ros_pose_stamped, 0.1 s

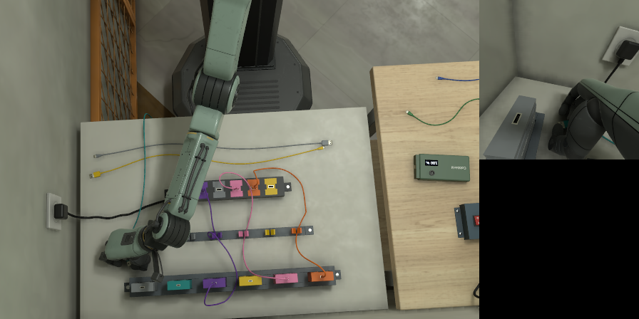R 702 -345 851, 36 -9 -93, -23 -97 0, 10, tips 22 36 129, 23 77 131, 8 52 89, -13 48 79. Base. Camera 718 -54 2269, -20 1 -98, 5 100 0
pose: {position: {x: 0.7017, y: -0.3449, z: 0.8513}, orientation: {x: 0.975, y: -0.114, z: 0.188, w: 0.022}}
gripper: {position: 0.0101}
thumb: {thumb_x: 0.0217, thumb_y: 0.0355, thumb_z: 0.1291}
index: {index_x: 0.0234, index_y: 0.0770, index_z: 0.1308}
middle: {middle_x: 0.0081, middle_y: 0.0523, middle_z: 0.0887}
ring: {ring_x: -0.0134, ring_y: 0.0482, ring_z: 0.0789}
base: {forward: 0.0000, left: 0.0000, turn_left: 0.000}

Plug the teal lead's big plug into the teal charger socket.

pose: {position: {x: 0.7008, y: -0.3440, z: 0.8532}, orientation: {x: 0.975, y: -0.114, z: 0.188, w: 0.022}}
gripper: {position: 0.0105}
thumb: {thumb_x: 0.0218, thumb_y: 0.0350, thumb_z: 0.1291}
index: {index_x: 0.0234, index_y: 0.0769, index_z: 0.1307}
middle: {middle_x: 0.0081, middle_y: 0.0523, middle_z: 0.0897}
ring: {ring_x: -0.0134, ring_y: 0.0482, ring_z: 0.0790}
